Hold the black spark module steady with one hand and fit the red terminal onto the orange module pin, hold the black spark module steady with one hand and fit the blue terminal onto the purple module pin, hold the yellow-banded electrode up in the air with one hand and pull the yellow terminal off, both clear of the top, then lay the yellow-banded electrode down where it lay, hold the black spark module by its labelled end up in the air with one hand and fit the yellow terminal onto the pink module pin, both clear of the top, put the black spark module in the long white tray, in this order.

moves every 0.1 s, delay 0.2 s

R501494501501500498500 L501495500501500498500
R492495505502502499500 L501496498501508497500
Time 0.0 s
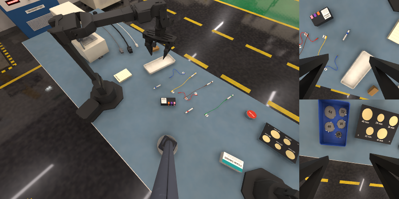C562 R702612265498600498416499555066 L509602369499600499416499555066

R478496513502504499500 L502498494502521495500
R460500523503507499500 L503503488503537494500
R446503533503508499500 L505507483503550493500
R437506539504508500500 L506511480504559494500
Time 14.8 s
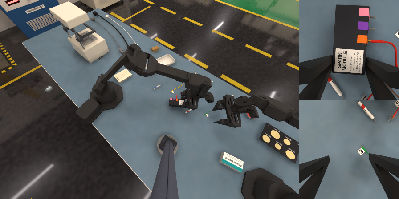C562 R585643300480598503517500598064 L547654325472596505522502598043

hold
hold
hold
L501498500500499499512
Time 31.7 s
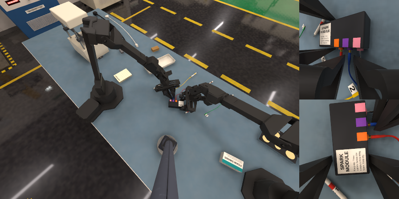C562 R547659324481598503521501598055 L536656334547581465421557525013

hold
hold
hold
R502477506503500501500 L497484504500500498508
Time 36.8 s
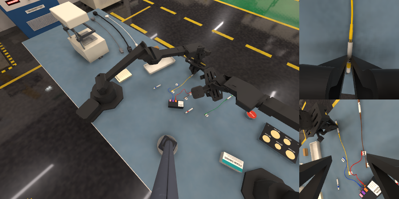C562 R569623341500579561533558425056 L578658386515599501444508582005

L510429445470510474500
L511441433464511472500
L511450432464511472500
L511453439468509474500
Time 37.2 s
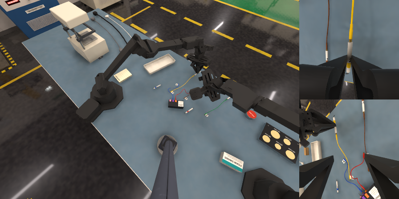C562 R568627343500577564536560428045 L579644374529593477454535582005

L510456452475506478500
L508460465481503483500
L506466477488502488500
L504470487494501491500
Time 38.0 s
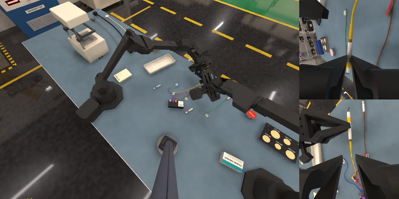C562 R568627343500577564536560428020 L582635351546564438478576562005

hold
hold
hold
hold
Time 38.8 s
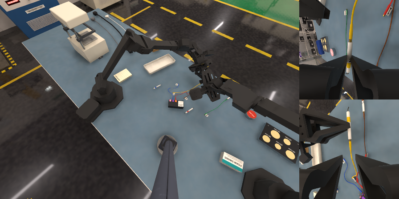C562 R568627343500577564536559428020 L582635351546564438478576561005

R501501505501499501500
R504506509500499502500
R506509515501498503500
R507508518501499504500
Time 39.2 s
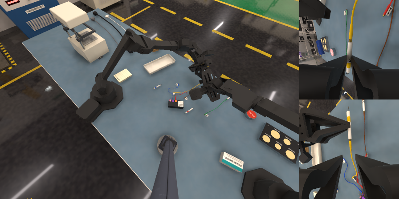C562 R568627343499577564537560428020 L582635351546564438478576561005

R505507519
R501504516
R498499513
hold
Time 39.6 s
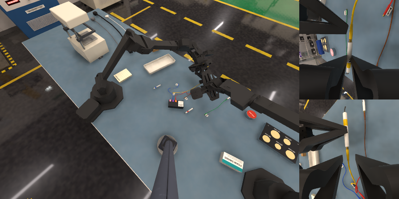C562 R570633347497578562536559428020 L582635351546564438478576561005

hold
hold
R498490506503500502480
hold
hold
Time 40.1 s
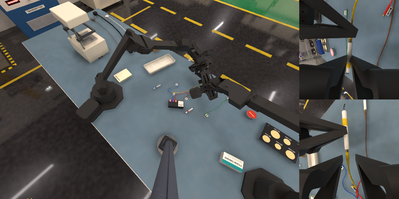C562 R570635349497578562536559428020 L582635351546564438478576561005

R499490505503500501500
hold
hold
hold
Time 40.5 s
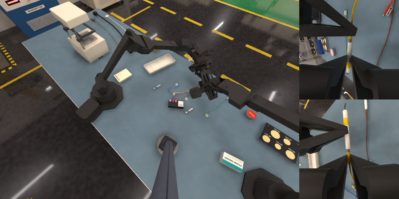C562 R570635349496578563536560428004 L582635351546564438478576562005

hold
R489486499505498503500 L504479503501499495500
R479482493507496505500 L505482507501498495500
R470480488508494507500 L505482510501497495500
R462479484508493508500 L506481514500496495500
R456480481508491508500 L506480518500495495500
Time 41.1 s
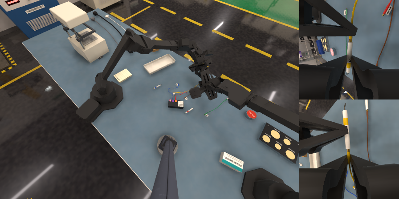C562 R570635349496576564536561429004 L582635352547564439479576562005

R450480479508490508500 L506479522500494495500
R447480477509489507500 L506479524500493494500
R444480475508488507500 L506478526
R445480475507488506500 L506478526
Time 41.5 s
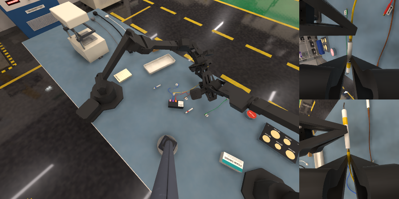C562 R569635349492573568532566433004 L582635351547563438479576562005

L504479522501495495500
L504480509
hold
hold
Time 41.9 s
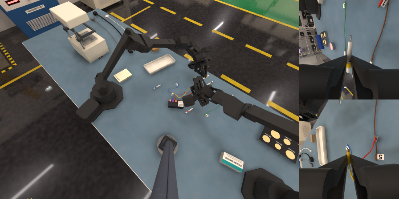C562 R554635341481570569536570439004 L582634358551563441476576560005

hold
hold
hold
hold
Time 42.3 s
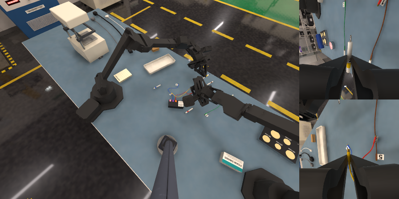C562 R555635342482569570536571439004 L582634358551563441476576560005

hold
hold
R499480502
hold
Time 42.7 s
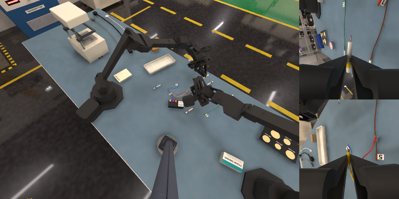C562 R555635342482569570536571439004 L582634358551563441476576560005

R503480495502500502500 L503488506506499500500
R509479484500502501500 L501501518513497508500
R520477471498504499500 L498512535525495517500
R532475461496506497500 L495523552536492525500
R540474452494507496500 L493526562542491527500
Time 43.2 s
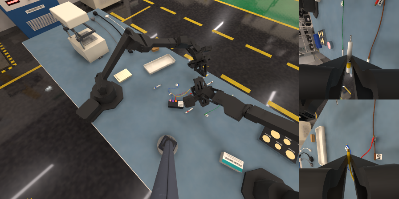C562 R556635341482570569536570439004 L582635359550565443474574562005

R547475448493509495500 L493526562543491526500
R549476447493509495500 L495526550535493521500
R548478449493509495500 L498527531523496514500
R544479454494508495500 L501524515
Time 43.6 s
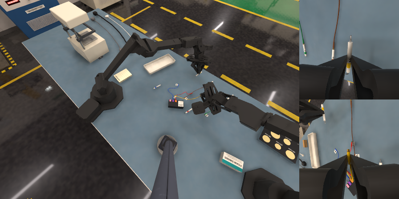C562 R568631327492576564535562430004 L580645377528594481449532580005

R539481460495508496500 L503517506506501501500
R533483467497507497500 L504508502
R527486473498506498500
R519489481499504499500 L503498499
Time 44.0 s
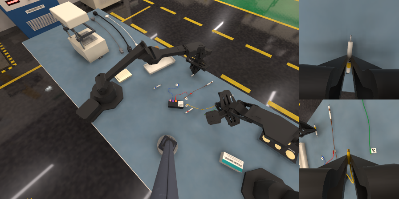C562 R582627312503582557532553422004 L578656385515599500443509582005

hold
hold
hold
hold
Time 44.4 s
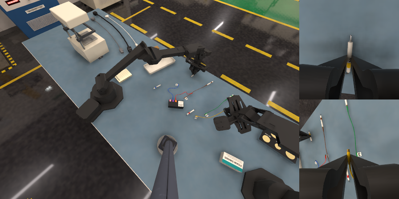C562 R588625305508584554530550419004 L579658385516599501443508582005

L503495499500501499510
hold
hold
hold
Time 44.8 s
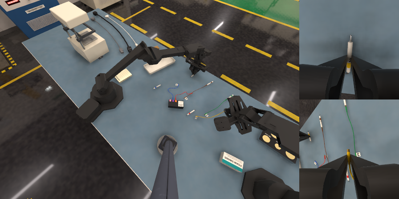C562 R589626304508584554530549418004 L579657385516599501444508582009

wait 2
L501471502501500497540
L500448500502500496540
L492436488503504498540
L486429472504509500535
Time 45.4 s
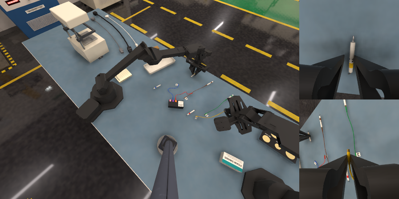C562 R589626304508584554530549418004 L579657384516599501444509583019

L477441451505517506500
L470460434506524513500
L466472425506529517500
L464476425505530519500
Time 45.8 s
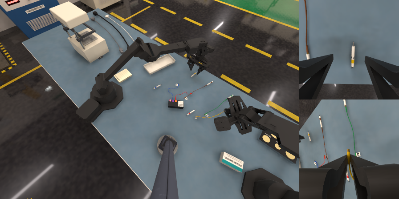C562 R589626304508584554530549418004 L574645379511599502449504586056

L463477427502530519500
L462479431500528519500
L463485433498527520500
L465490435497525520500
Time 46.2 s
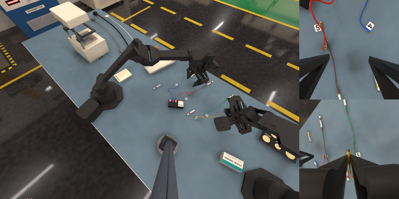C562 R589626304508584554530549418004 L562643355488599506481492598064

L468495442497522518500
L472501450497517515500
L481502464497510508500
L489499476498505501500
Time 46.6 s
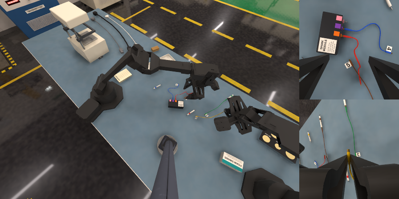C562 R589626304508584554530549418004 L550642334468594510512494599064

L496496487
hold
hold
hold
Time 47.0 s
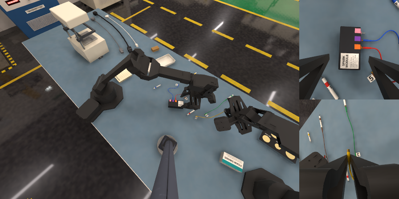C562 R589626304508584554530549418004 L545646324461591512522497597064

L501503500499498498500
L499520502499497499500
L500528503
L501529504499498500500
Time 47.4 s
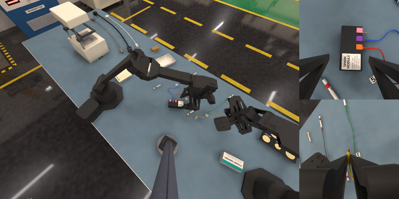C562 R589626304508584554530549418004 L545647324461591511521497598064

L502518503
hold
hold
hold
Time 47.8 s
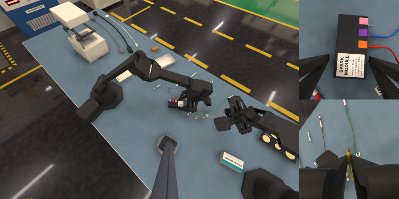C562 R589626304508584554530549418004 L545656325460591510520498598064

L501497500499500499460
L501497500499500499460
L501497500500500499460
L502496501500500499460
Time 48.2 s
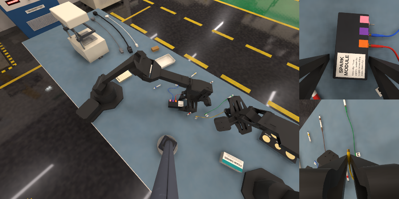C562 R589626304508584554530549418004 L545656325460591510520498598058

L502496501500500499460
L502496501500500499490
L502496501500500499490
L502496501500500499490
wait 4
R500492501 L504476499500499497500
R499493502502500501500 L507459499500496494500
L516449501502482488500
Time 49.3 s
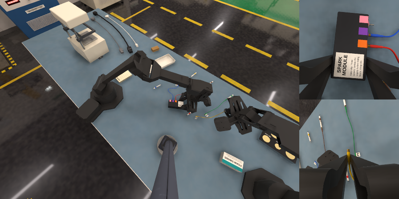C562 R589626304508584554530549418004 L545657325460591510520498598043

R498493503 L527445505503465481500
L535452510504450478500
L539462515503442478500
L541469516500438479500
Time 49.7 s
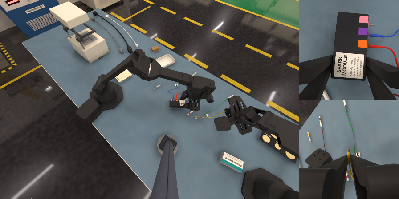C562 R589626304508584554530549418004 L547650324463593507504494600043

R497493504 L542471513498437481500
R488496511 L542470510495437483500
R477499521501500500500 L541470508492437485500
R463501532 L538478507489440489500
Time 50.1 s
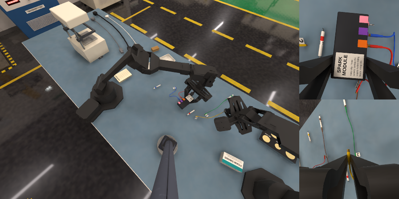C562 R589626304508584554530549418004 L557646329480598492437494578043

R453502538502500500500 L536484507488443492500
R449501540502501501500 L532485507487450495500
R450502539 L528485506487457496500
R458503535 L523486505488466497500
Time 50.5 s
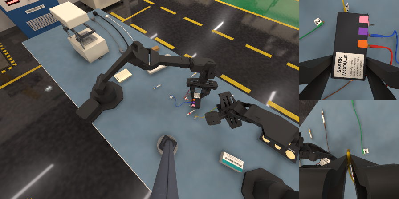C562 R581628311509584553530549418004 L568645332500597478402504518043

R468505531 L519487503491474497500
R479506525 L513489502494484498500
R488506519502500502500
R494502513
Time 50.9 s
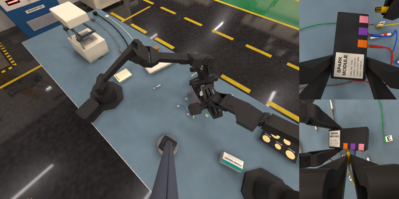C562 R567631322509584553530549418004 L575643334512594469404504474043

R496497510503500502500
hold
hold
hold
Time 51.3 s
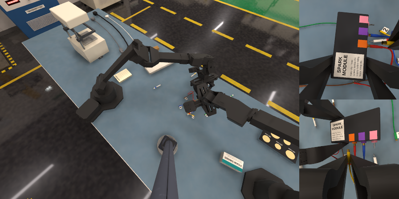C562 R565635326509584553530549418004 L575644334513594467405502468043

hold
hold
R498491503 L505489501499499497500
R499490494503501502500
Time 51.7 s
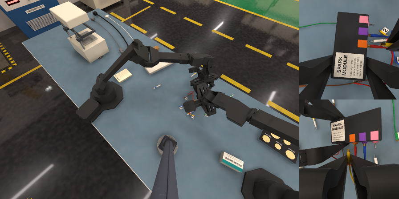C562 R565635326510584553530549418004 L575644334513594467405502468043

R501490483504501503500
R502492475504501503500 L505489501
R499492475504500503500
R499503482502500502500
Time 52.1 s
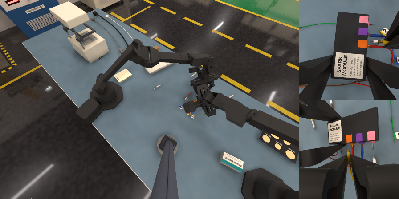C562 R566636324511584553528549417004 L575644334513593467405502468043

R499512490501500500500
R498510496
R498506499
R498502499500499500500
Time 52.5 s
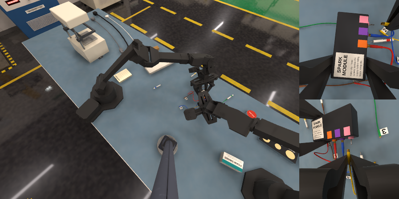C562 R566639317510584554527550417004 L575643334513593467405502468043

R498499500
hold
R498497501
R500491502502500502500
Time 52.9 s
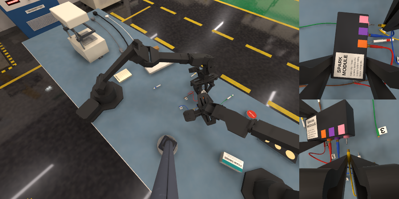C562 R566641317511584554527549417004 L575643334513593467405502468043

R501485504503499503500
R502484505
R504483505
R504484505
R503486504
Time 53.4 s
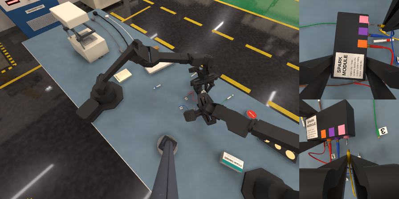C562 R566641317510584554528549418004 L576643334513593467405502468043

hold
hold
R500486502
hold
